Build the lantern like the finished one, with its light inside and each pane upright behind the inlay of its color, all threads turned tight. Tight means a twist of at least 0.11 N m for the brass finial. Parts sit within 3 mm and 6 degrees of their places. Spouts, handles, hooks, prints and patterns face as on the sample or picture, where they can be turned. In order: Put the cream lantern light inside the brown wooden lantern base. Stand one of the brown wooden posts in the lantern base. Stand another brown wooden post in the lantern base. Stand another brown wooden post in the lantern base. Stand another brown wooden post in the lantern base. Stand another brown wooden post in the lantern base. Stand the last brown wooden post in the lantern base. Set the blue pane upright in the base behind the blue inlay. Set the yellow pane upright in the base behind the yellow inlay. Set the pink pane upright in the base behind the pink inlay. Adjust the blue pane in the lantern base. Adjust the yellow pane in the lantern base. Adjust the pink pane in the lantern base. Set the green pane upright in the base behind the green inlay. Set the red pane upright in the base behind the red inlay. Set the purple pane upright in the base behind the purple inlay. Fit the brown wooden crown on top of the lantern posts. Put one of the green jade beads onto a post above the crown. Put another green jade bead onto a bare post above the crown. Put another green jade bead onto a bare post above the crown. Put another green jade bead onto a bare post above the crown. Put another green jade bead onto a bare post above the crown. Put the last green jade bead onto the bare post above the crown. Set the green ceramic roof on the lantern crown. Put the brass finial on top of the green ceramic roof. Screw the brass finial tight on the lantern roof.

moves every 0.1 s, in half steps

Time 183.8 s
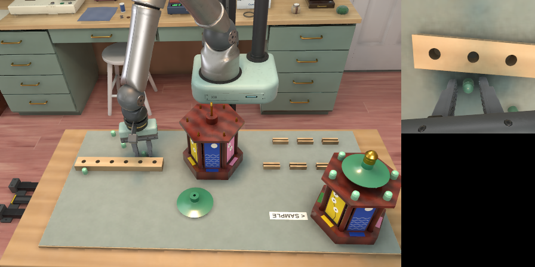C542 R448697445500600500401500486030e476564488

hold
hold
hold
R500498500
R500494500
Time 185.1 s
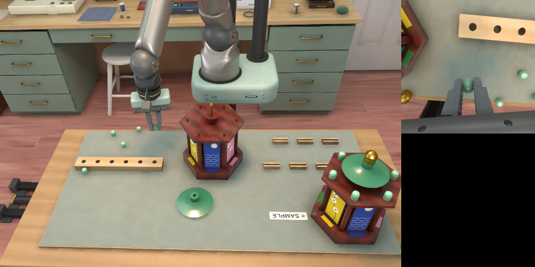C542 R461673454500600500401500486015e491550506

R570430537
R573432533
R575434529
R580438520
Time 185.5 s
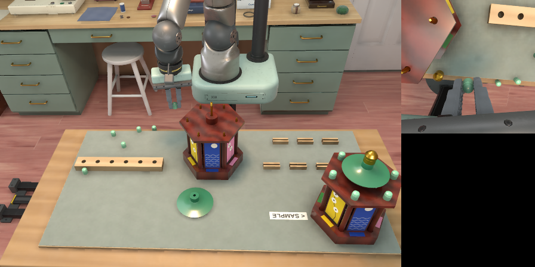C542 R478658461500600500401500486015e505544524

R586442511
R589450494
R590458479
R588470460
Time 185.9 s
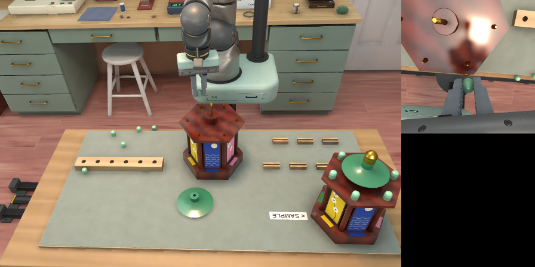C542 R497648458500600500401500486015e513543534

R586482448
R582496436
R576506433
R565516438
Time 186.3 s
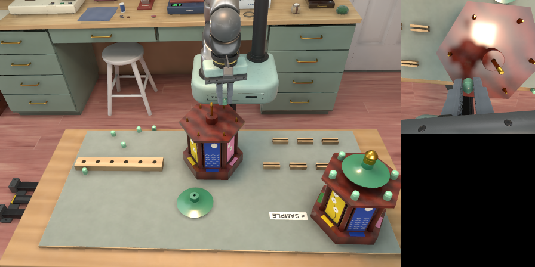C542 R515647445500600501401500486015e512544525

R553522449
R532518466
R516512483
R506506495
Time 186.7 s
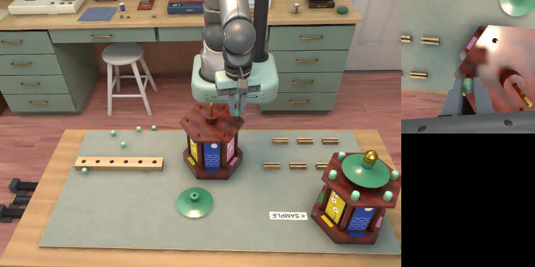C542 R521651439500600500401500486015e510545515

hold
hold
hold
R498506501
R498512501
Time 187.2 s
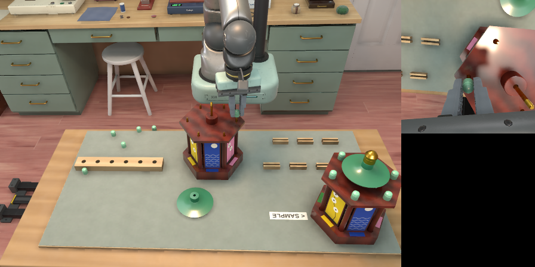C542 R521652438500600500401500486015e510545515

R499518498
R500522500
R500520500
R500514500498500501500
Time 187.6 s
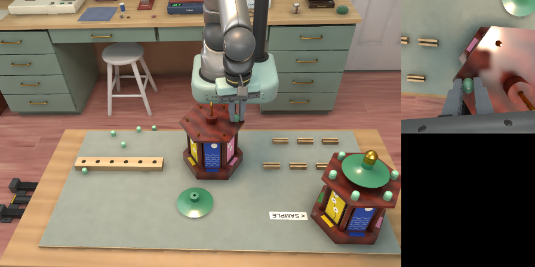C542 R521656438500600500401500486015e509546512

hold
hold
R498502501501500502515
hold
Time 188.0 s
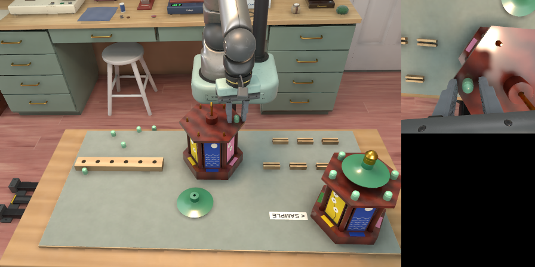C542 R521657438499600500401499486030e509546512

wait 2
R500498500
R500490500
R500480500
R499466507
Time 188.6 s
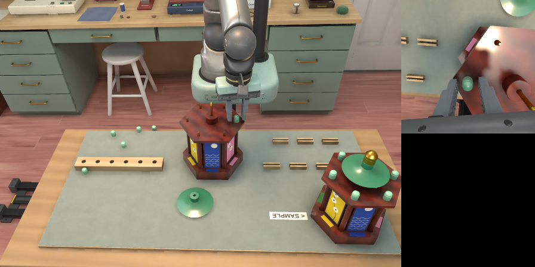C542 R521654438499600500401499486030e510546513

R493460517
R481466538500502500500
R468480556
R455494570500504500500
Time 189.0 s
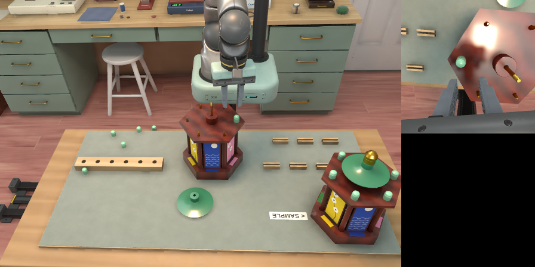C542 R517647446499600500401499487030e512544525

R444508575502506499500
R434518573502506499500
R428526565500506500500
R422534559500506500500
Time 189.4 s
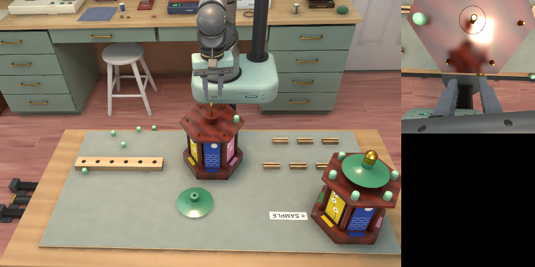C542 R503651462500600500400500492030e515543537

R419538552500506500500
R416542542501506502500
R415546536501506502500
R415548531
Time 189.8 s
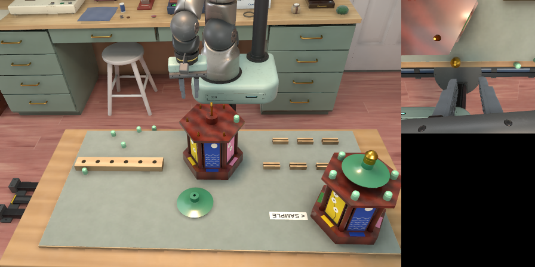C542 R484660472500600500400500496030e512543535

R415552527500504500500
R416556520500506500500
R417560517501506502500
R422564514501506502500
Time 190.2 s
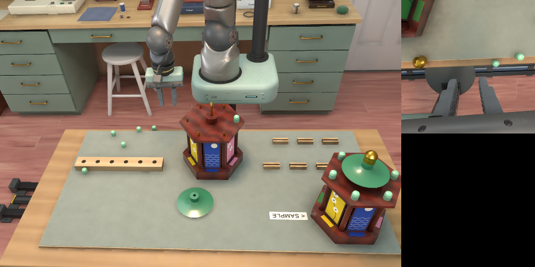C542 R466673477501600500400501500030e502544523

R431570510501506502500
R445572507e427528443
R461566506498502501500e432528454
R478548505498502501500e454522467
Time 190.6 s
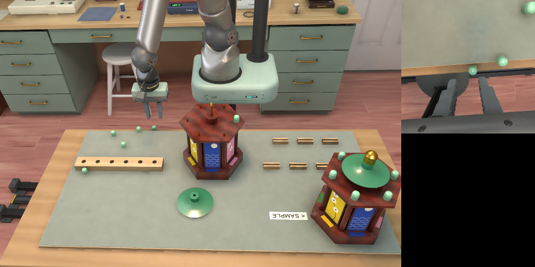C542 R453688480501600500400501503030e486550509

R491528500
R498512501
R500504500
hold
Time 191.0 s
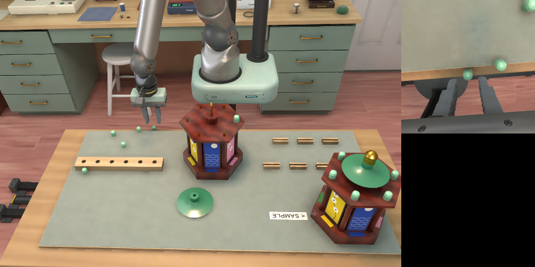C542 R452692480500600500400500503030e483552507

hold
R500508500
R500516500
R499526498
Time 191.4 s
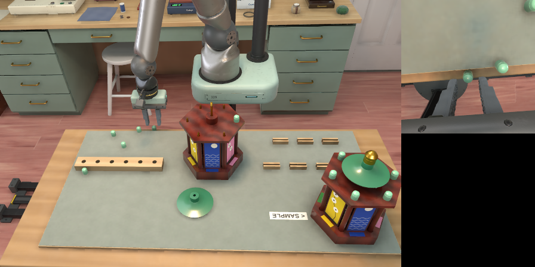C542 R452694480500600500400500503030e482553505

R499532498
R499526498
R500514500
R501506502
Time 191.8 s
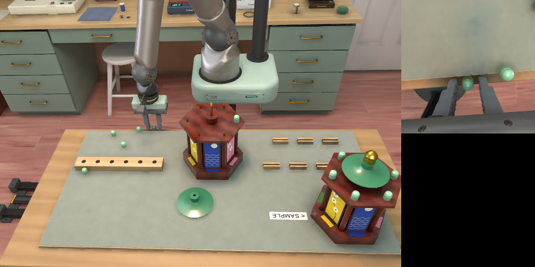C542 R452699479500600500400500503030e478556502

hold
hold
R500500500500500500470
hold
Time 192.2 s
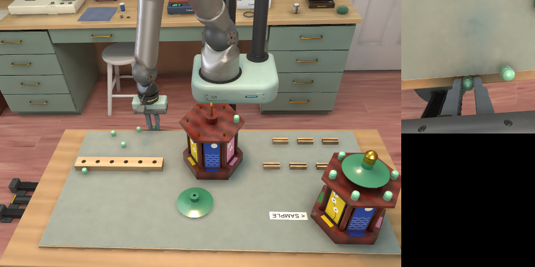C542 R452699479500600500400500503015e477556502

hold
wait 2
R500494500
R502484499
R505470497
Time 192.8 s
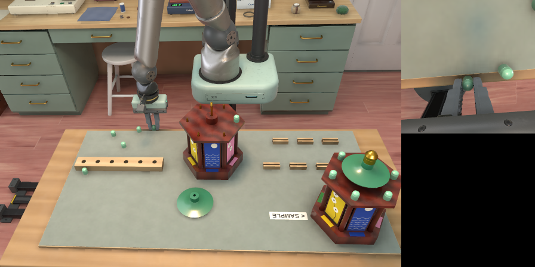C542 R452698479500600500400500503015e479555503

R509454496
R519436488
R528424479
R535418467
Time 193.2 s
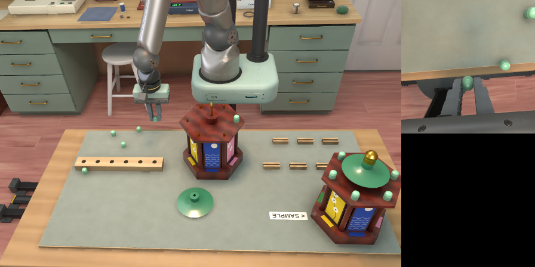C542 R456684477500600500400500503016e490549511

R539416458
R544420449
R545424442
R546430436
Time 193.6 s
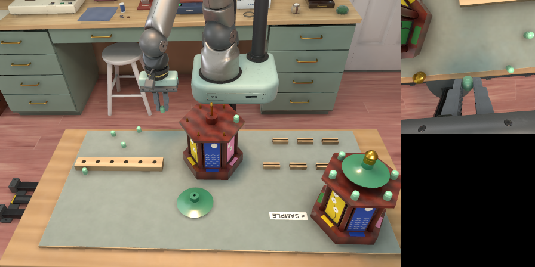C542 R465666466499600500400499503015e502545520

R549436433
R554442428
R557448427
R559456426
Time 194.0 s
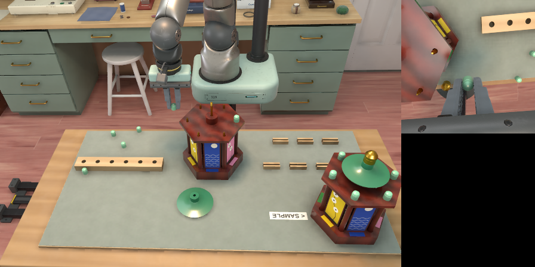C542 R477653450500600500400500503015e505544520

R563462426
R569470427
R572478430
R579492435
